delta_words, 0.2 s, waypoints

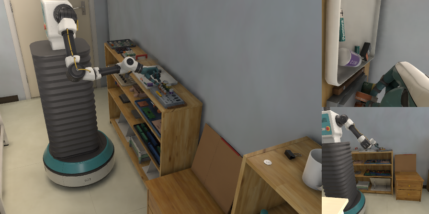R 8 791 1665, 67 58 -46, 60 -5 80, 2, tips 16 34 125, 16 57 126, 7 45 65, -10 42 57, -21 42 52. Base. Camera 1723, 1 50 86, 100 -3 0

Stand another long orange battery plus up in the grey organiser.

R left 1 down 2 away 1 tipaway 1 tipleft 1 close 2t501509498i501492497m500499500r500500500l501500500 B500500500
